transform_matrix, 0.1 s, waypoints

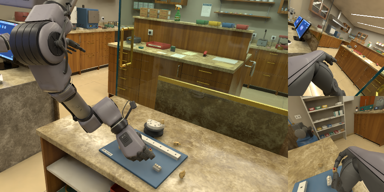R 45 -508 100, 60 -35 -72, -63 -77 -15, 3, tips 14 33 109, 22 57 110, 5 44 66, -12 42 58, -28 39 53. L 421 216 309, 80 -37 -47, -43 -90 -3, 96, tips 15 12 123, 26 -105 124, 5 -106 125, -16 -106 122, -40 -102 103. Base. Camera -521 -765 580, 81 44 -39, 50 -86 9
right matrix: 0.498 -0.625 0.601 0.045 -0.542 -0.765 -0.347 -0.508 0.677 -0.153 -0.720 0.100; gripper: 0.003; thumb: 0.014 0.033 0.109; index: 0.022 0.057 0.110; middle: 0.005 0.044 0.066; ring: -0.012 0.042 0.058; little: -0.028 0.039 0.053
left matrix: 0.417 -0.430 0.801 0.421 -0.227 -0.902 -0.366 0.216 0.880 -0.029 -0.474 0.309; gripper: 0.096; thumb: 0.015 0.012 0.123; index: 0.026 -0.105 0.124; middle: 0.005 -0.106 0.125; ring: -0.016 -0.106 0.122; little: -0.040 -0.102 0.103
base: 0.000 0.000 0.000

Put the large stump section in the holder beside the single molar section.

right matrix: 0.495 -0.631 0.598 0.046 -0.547 -0.761 -0.350 -0.506 0.676 -0.154 -0.721 0.099; gripper: 0.000; thumb: 0.015 0.037 0.107; index: 0.022 0.053 0.108
left matrix: 0.419 -0.431 0.799 0.422 -0.226 -0.902 -0.368 0.216 0.879 -0.027 -0.475 0.310
base: 0.056 0.050 0.187
